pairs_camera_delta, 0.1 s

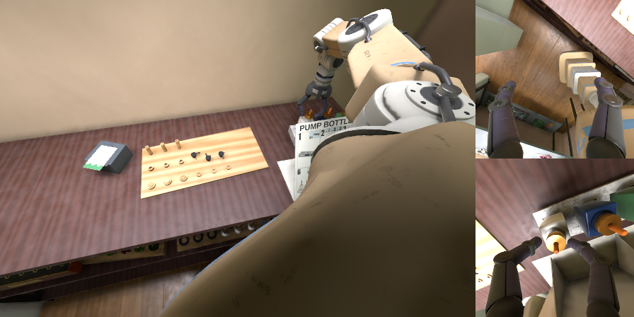R 308 -192 786, 0 60 80, 97 20 -15, 42, tips 0 -29 146, 0 29 146. L -462 174 101, 0 60 80, 67 -60 44, 126, tips 0 75 146, 0 -74 147. Base. Head -48 53. Camera 1465, 0 -59 -80

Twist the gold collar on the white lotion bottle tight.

R: position x=+0 y=+0 z=+0 rotation rx=+0.0 ry=+0.1 rz=+0.2 grip=-1 thumb thumb_x=+0 thumb_y=+3 thumb_z=+0 index index_x=+0 index_y=-2 index_z=+0 | L: position x=+0 y=+0 z=+0 | base forward=+0 left=+0 turn_left=+0.0
